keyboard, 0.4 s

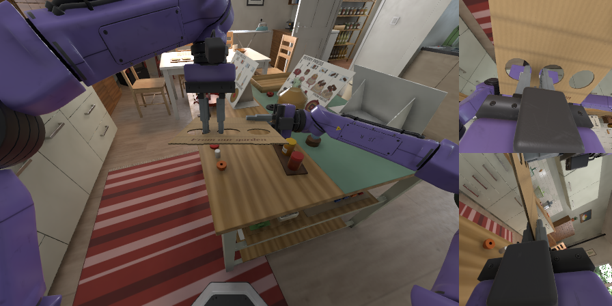R 62 249 401, -100 0 0, 0 -94 35, 7. L -36 196 290, 0 94 -34, 100 0 1, 23. Base. Camera 1280, 0 69 72, 100 0 0

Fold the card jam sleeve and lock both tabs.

R> x3 L> z13
